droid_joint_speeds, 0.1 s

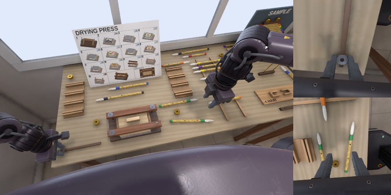R joints 117 77 -129 124 -76 -3 44, 358 -332 932, 0 0 -100, -100 -1 0, 40. L joints 85 76 -125 118 -54 -18 -143, 315 330 799, 0 0 -100, -100 -1 0, 23. Torso joints 761. Base. Head -12 59. Camera 121 -14 1456, 50 -10 -86, -20 -98 0

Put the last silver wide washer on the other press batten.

[0.00, 0.00, 0.00, 0.00, 0.00, 0.00, 0.00, 0.63, 0.05, 0.05, 0.03, 0.04, -0.08, 0.02, 0.01, 1.00, 0.000, 0.000, 0.000, 0.00, 0.00, 0.00]
